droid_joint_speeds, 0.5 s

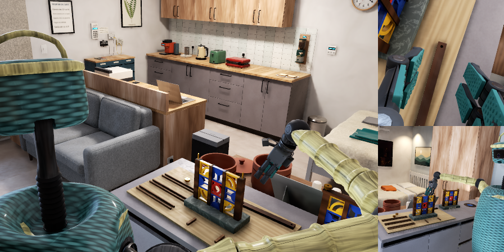R joints 122 73 65 98 115 74 -38, 735 -474 196, 21 37 -90, 86 -51 -1, 55. Torso joints 690. Base. Camera -429 -320 821, 93 12 -36, 15 -99 4

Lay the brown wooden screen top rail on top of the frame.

[-0.08, -0.01, -0.05, 0.02, -0.03, -0.13, -0.01, 0.51, 0.000, 0.000, 0.000, 0.000]
